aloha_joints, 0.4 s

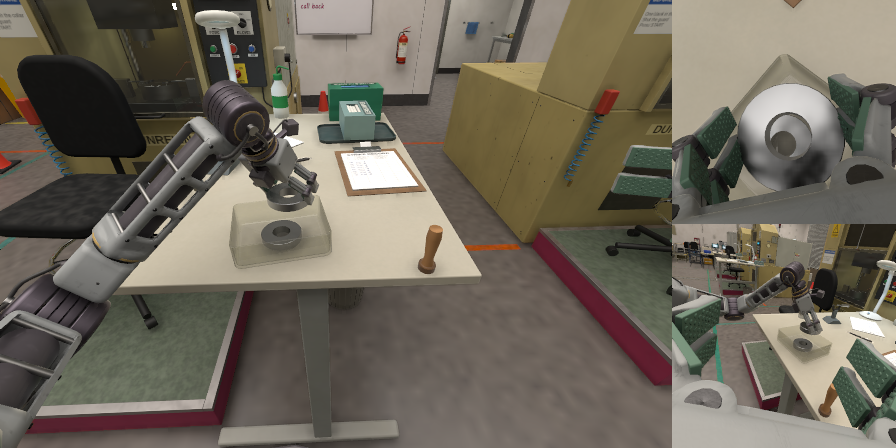R joints 24 31 26 131 -64 87 -9, 393 -223 1386, 22 97 -7, 96 -22 -14, 112. L joints 56 40 -33 110 -129 100 30, 647 212 1201, 55 -11 -83, -20 -98 0, 88. Torso joints 417. Camera 113 15 1517, 79 14 -59, 18 -98 0
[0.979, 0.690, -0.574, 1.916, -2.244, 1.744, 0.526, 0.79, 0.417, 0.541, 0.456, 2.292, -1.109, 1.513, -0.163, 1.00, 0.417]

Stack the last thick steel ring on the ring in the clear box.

[0.880, 0.754, -0.588, 1.967, -2.342, 1.715, 0.674, 0.70, 0.415, 0.541, 0.457, 2.293, -1.109, 1.513, -0.164, 1.00, 0.417]
